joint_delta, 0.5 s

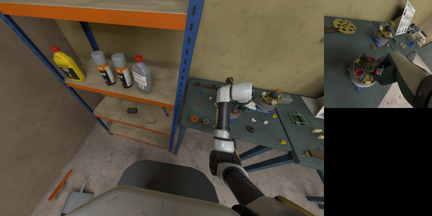R joints 30 6 92 -28 -101 57, 521 -361 91, 5 1 -100, 36 -93 1, 3, tips 16 33 124, 16 57 125, 7 45 63, -10 42 56, -22 42 51. Torso joints 360. Base. Head 9 51. Camera 81 9 604, 60 10 -79, 15 -99 -1

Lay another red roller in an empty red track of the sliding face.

R448617585772594267497t501510497i502490496r500500500l501500500 B500500500
